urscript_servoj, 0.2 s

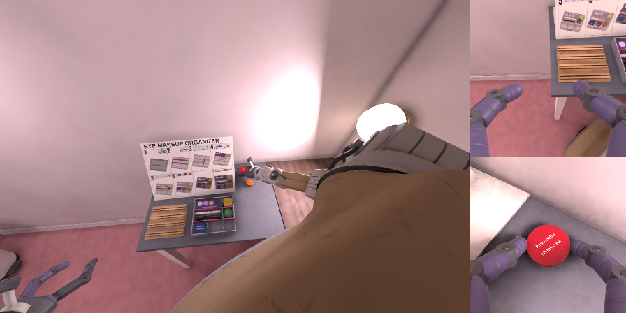R joints 6 29 -23 52 0 -4 130, 457 -460 15, 76 -9 -64, -11 -99 0, 43, tips 0 -29 146, 0 30 147. L joints 9 57 -32 129 -34 -35 158, 390 215 260, 62 -44 -64, -58 -81 0, 52, tips 0 34 146, 0 -34 146. Torso joints 667. Base. Head -41 48. Camera 73 -52 754, 50 -44 -74, -66 -75 0
servoj([0.1122, 0.5133, -0.3973, 0.9119, 0.0076, -0.0778, 2.2774]) # right
rq_move(168) # right
set_thumb([0.000, -0.029, 0.146]) # right
set_index([0.000, 0.030, 0.147]) # right
servoj([0.1595, 0.9973, -0.5566, 2.2497, -0.5904, -0.6171, 2.7516]) # left
rq_move(150) # left
set_thumb([0.000, 0.034, 0.146]) # left
set_index([0.000, -0.034, 0.146]) # left
set_torso([0.667])
set_base([0.000, 0.000, 0.0000])
set_head([-0.7227, 0.8385])

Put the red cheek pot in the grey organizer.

rq_move(203) # right
set_thumb([0.000, -0.020, 0.143]) # right
set_index([0.000, 0.016, 0.143]) # right
set_thumb([0.000, 0.035, 0.146]) # left
set_base([0.000, 0.000, 0.0003])
